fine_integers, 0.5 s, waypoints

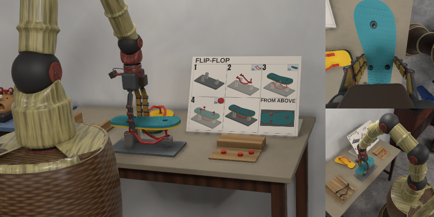R 518 -176 111, -1 0 -100, -96 28 1, 88. Camera -1309 -463 723, 95 10 -30, 8 -99 -8
51750,-17614,11057,18861,-25048,-153,8772

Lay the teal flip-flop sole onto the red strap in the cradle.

51796,-17619,9352,18863,-25057,-118,7877
